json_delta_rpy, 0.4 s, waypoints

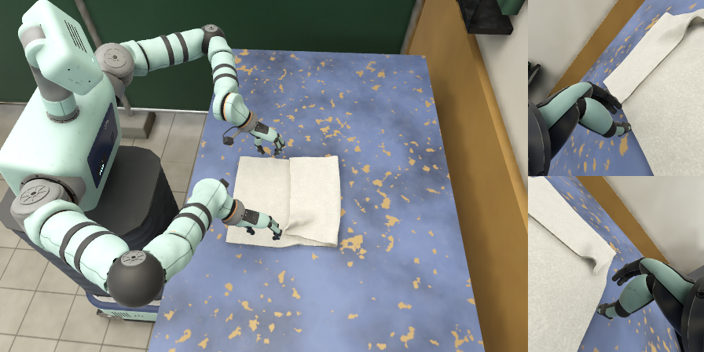R 540 -139 61, 13 -2 -99, 99 -10 13, 48, tips 13 9 104, 18 69 105, 3 70 105. L 536 132 59, 5 0 -100, -100 1 -5, 28, tips 13 -19 105, 18 -59 105, 3 -60 105. Base. Camera 612 -588 979, -8 56 -82, 100 8 -4

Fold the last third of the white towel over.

{"right": {"position": {"x": -47.3, "y": 2.6, "z": -1.6}, "rotation": {"roll": 0.3, "pitch": 2.6, "yaw": 1.0}, "grip": 0.37, "thumb": {"thumb_x": 0.3, "thumb_y": 15.3, "thumb_z": -1.3}, "index": {"index_x": 0.0, "index_y": -11.0, "index_z": -1.2}, "middle": {"middle_x": 0.0, "middle_y": -6.4, "middle_z": -0.2}}, "left": {"position": {"x": -42.8, "y": -2.8, "z": 0.2}, "rotation": {"roll": 0.0, "pitch": 0.3, "yaw": 0.0}, "grip": 0.38, "thumb": {"thumb_x": 0.0, "thumb_y": 1.0, "thumb_z": 0.0}, "index": {"index_x": 0.0, "index_y": -1.6, "index_z": 0.0}, "middle": {"middle_x": 0.0, "middle_y": -1.6, "middle_z": 0.0}}}
